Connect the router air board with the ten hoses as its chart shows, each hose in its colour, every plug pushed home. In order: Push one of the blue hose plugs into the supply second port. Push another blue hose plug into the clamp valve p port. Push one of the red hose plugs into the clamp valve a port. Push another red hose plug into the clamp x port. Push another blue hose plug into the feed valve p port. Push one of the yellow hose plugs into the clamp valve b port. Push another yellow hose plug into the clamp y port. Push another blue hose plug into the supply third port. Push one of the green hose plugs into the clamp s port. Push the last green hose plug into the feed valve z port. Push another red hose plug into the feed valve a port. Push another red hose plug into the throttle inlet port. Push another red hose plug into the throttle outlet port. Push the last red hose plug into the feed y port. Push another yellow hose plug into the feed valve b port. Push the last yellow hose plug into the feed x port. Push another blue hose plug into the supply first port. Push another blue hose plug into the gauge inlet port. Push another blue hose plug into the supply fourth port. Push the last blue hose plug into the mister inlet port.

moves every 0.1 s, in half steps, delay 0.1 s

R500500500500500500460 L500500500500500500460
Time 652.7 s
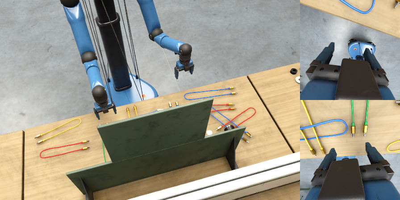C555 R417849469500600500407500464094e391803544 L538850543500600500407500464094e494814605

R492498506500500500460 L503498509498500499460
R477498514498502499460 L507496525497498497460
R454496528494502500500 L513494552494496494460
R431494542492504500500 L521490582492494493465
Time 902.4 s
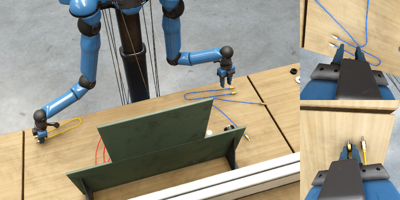C555 R317862435469594483452500588016e393804499 L599837509511597476409500458038e522809544

R511416464500482498500
R515408448502476499500
R519406441502472499500
R522406439500470498500
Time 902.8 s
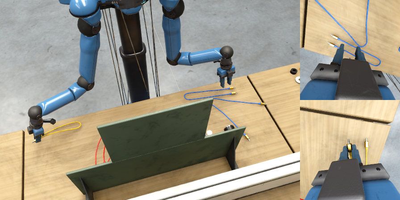C555 R319846427472594480442500581016e391803495 L599837509511597476409500458038e522809545

R529412443500470498500
R542418451498468500500
R564434467498468501500
R587450483496468501500
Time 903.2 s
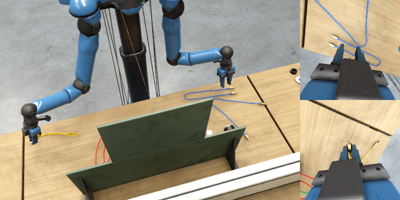C555 R326827415478594474424500565016e388799487 L599836509511597476409500458038e522809544

R603460491496466501500
R611464495496466501500
R612468498493468502500
R610468497493468502500
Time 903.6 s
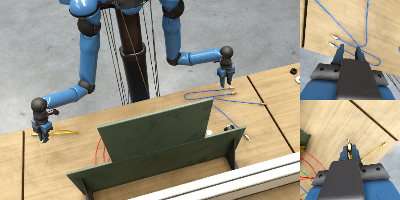C555 R350816412484592465409500541016e398803491 L599837509511597476409500458038e522809545

R611468495493466502500
R610468497493466502500
R611474502495468503500
R612480506495472503500
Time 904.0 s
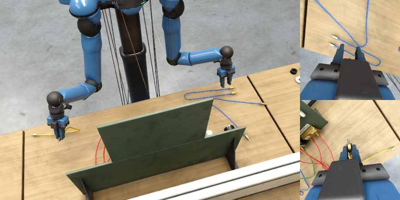C555 R372809412490590458402499520016e404805494 L599837509511597476409500458038e522809545

R614490515498474501500
R614500521499476498500
R614504523500476498500
R613506525500476498500
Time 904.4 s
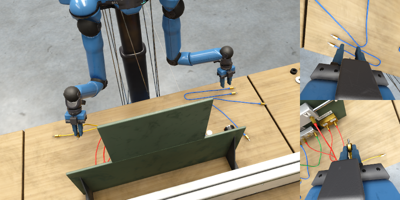C555 R400807415499589454400498498016e412807502 L599837509511597476409500458038e522809545

R613506525501476496500
R615506525499476496500
R615506525499476498500
R614508523500478498500
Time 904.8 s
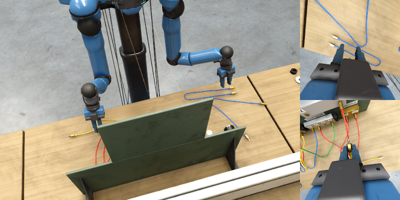C555 R425808421508589455402499480016e416808508 L599837509511597476409500458038e522809545

R606518513504484499500
R597532502508492500500
R581554484514500502500
R560574468518506503500
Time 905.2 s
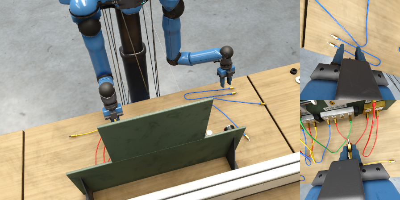C555 R445812423512590458404499470016e418808507 L599837509511597476409500458038e522809545

R540586459514508502500
R525592457
R515592456502502500500
R511590455
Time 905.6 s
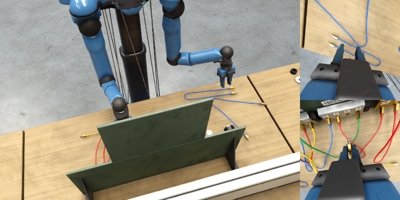C555 R455830415509594467403500474016e422807502 L599837509511597476409500458038e522809544

R510582451
R511572447
R511552447
R510534453
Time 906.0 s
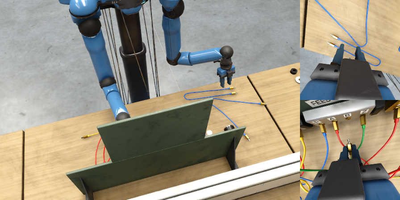C555 R458847404509594468403500474016e424806496 L599836509511597476409500458038e522809545

R506518469
R502508484
hold
R499500498
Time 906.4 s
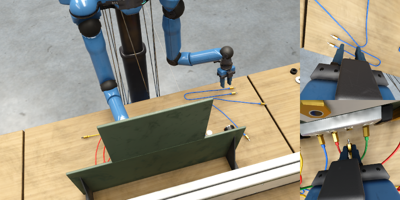C555 R460853397509594467403500474016e426804490 L599837509511597476409500458038e522809544

hold
hold
hold
R498500491
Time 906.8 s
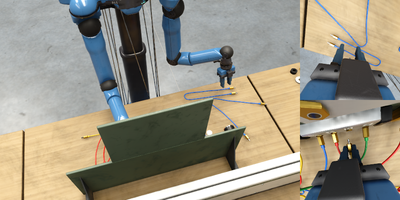C555 R460853397509594467403500474016e426804490 L599837509511597476409500458038e522809545

R496498484
R495496480
R497498481
R500498484
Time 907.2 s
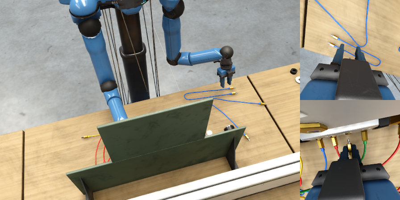C555 R459852394509594467403500474016e426803488 L599837509511597476409500458038e522809544

R504500485
R504500483498500500500
R505496481
R504498483
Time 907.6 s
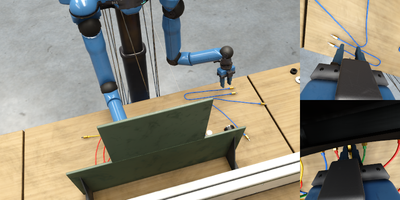C555 R459852390509594467403500474016e427801484 L599837509511597476409500458038e522809544

hold
hold
hold
R503496486496500499500
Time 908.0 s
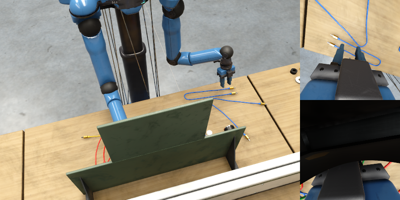C555 R460852389509594467403500474016e427801483 L599837509511597476409500458038e522809545

R505496479494500499500
R508496475
R507494471
R508494469
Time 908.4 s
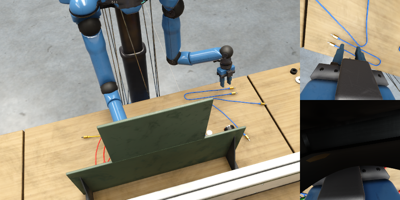C555 R460852389508594467403500474016e428800482 L599836510511596476409500458038e522809545

R507496473
hold
hold
R504496483
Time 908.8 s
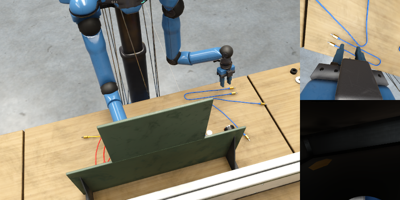C555 R460852388508594468403500474016e428799480 L599836510511596476409500458038e522809545

R502498490496500499500
R504498493
hold
hold
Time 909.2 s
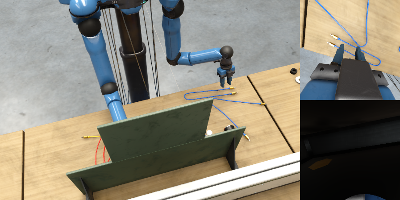C555 R460852388508594468403500474016e428800481 L599836509511597476409500458038e522809544

R502500499498500500500
R501500504
R500500506500500500500
hold
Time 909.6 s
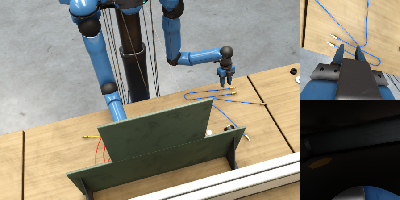C555 R460853388508594467403500475016e428800482 L599837509511597476409500458038e522809544

hold
R502500500
R503500497500500498511
hold
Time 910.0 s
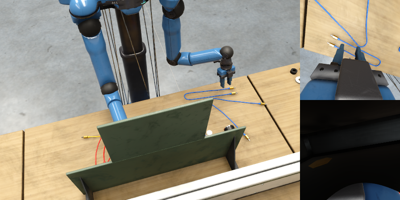C555 R460853388508594467403499475016e428800482 L599837509511597476409500458038e522809544

R501500496
hold
hold
R500500500
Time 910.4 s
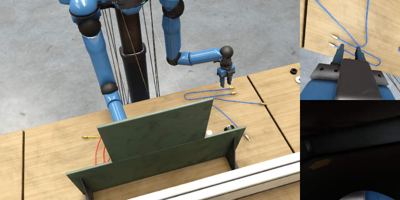C555 R460852387509594467403500475027e428800482 L599837509511597476409500458038e522809545

R500498502
R499490506
R497480512
R495464521
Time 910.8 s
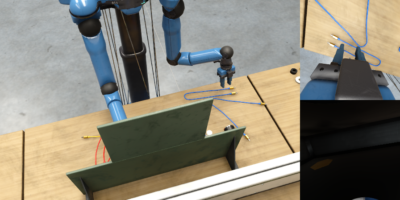C555 R460852387509594467403500475027e428800482 L599837509511597476409500458038e522809545

R493446529
R491428537
R489414545
R486406548
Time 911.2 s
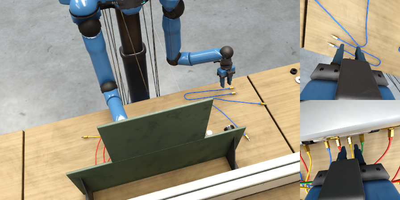C555 R459840393509594467403500475027e426802486 L599837509511597476409500458038e522809544

R479408548502506500511
R459428547504522501500
R436454550504538499500
R412478552504556499500
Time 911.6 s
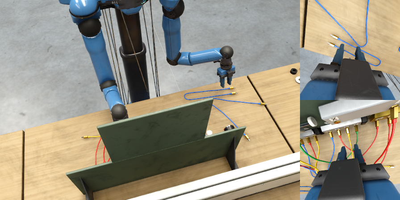C555 R453821404507594467402500482027e425804490 L599837509511597476409500458038e522809545

R398494552502568499500
R392500553500572498500
R391502555496572499500
R392502553494574500500
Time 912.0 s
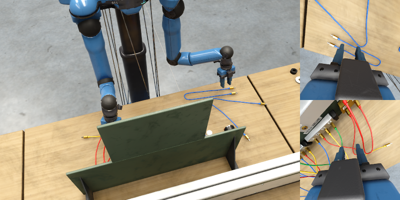C555 R433819416493595468404503528038e420807499 L599837509511597476409500458038e522809544

R392502553492574500500
R393504553488572499500
R398510552487568501500
R410530545494560500500
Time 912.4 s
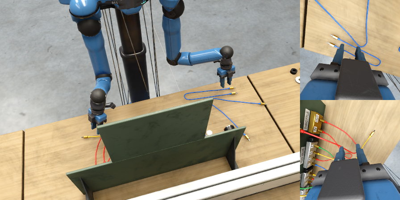C555 R407819429476592470437509577038e415809515 L599837509511597476409500458038e522809545

R427556537498552500500
R445584531506544500500
R458600526510536501500
R463604524512532501500
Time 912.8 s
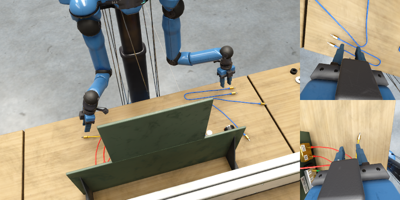C555 R393831436468592480466509594038e415809521 L599836509511596476409500458038e522809545

R465594522510530501500
R475568516506522500500
R485542511504512501500
R492520506502506500500
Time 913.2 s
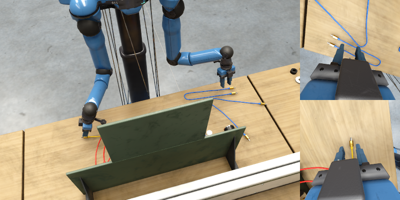C555 R386851440465593494487501599038e415809522 L599837509511597476409500458038e522809545

R497506503
hold
hold
hold
R500510498502504500492
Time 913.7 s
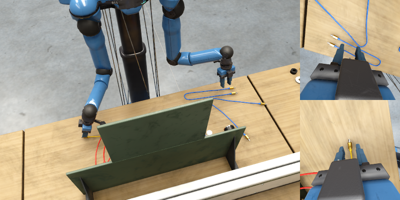C555 R385853441465593496490501599038e415809522 L599837509511597476409500458038e522809545

R500522498502506500500
R500534498500508500500
R500542498500508500500
R500540498500506500500
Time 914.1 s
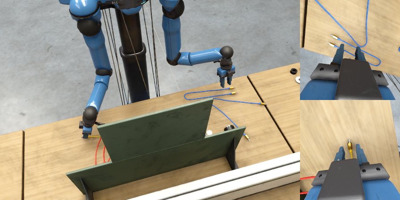C555 R385858441464593498494500600034e415809521 L599837509511597476409500458038e522809545

R500532500
R500520500
R500512500
hold
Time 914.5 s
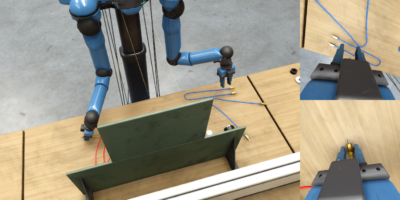C555 R385865441464593499497499600030e415809520 L599837509511597476409500458038e522809544

hold
R500502500500500500471
hold
hold
hold
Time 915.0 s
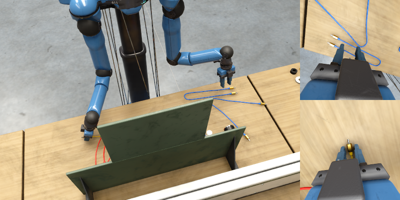C555 R385866440464593499497500600027e415809520 L599837509511597476409500458038e522809545

hold
hold
hold
hold
R500490500
